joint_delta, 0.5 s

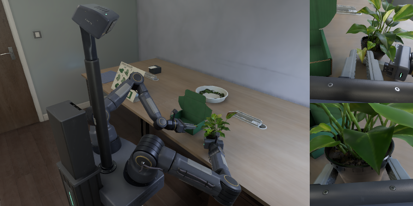R joints 65 91 64 92 28 3 42, 628 -194 37, 79 57 -24, 59 -81 0, 73. L joints 3 71 32 111 -1 -61 135, 543 -98 123, 83 -50 -26, -49 -86 13, 16. Torso joints 483. Base. Camera -381 -672 848, 63 62 -46, 70 -71 0

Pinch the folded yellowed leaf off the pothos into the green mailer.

R460443437459516594536497 L523337392346623995459498 T498 B500500500
